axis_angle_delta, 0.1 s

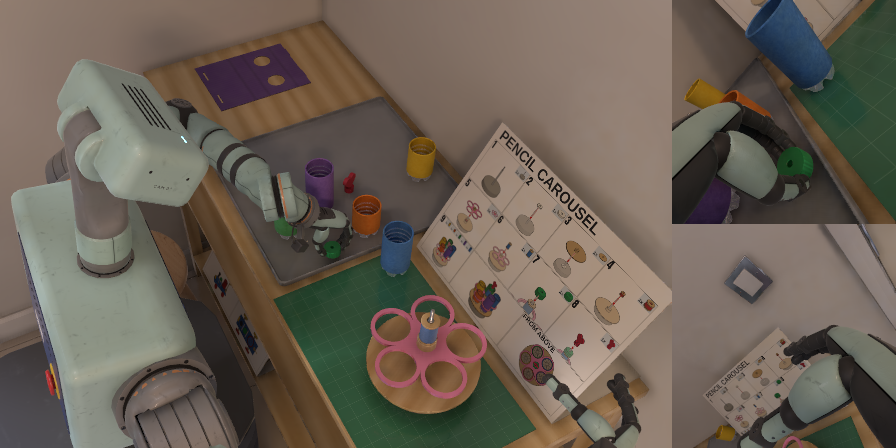R 495 -402 367, 24 97 -7, 90 -25 -37, 81, tips 13 -10 103, 18 89 104, 3 90 105. L 451 151 29, 1 -3 -100, -100 -4 -1, 25, tips 13 -20 104, 18 -57 105, 3 -57 105. Base. Camera 49 -641 1116, 30 58 -75, 89 -45 1

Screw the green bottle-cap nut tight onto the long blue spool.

left position: 0.3 -1.6 3.0; rotation: 0.01 0.01 -1.00 3.6; gripper: 1.0; thumb: 0.1 -1.1 -0.3; index: 0.0 0.7 -0.2; middle: 0.0 0.5 -0.1
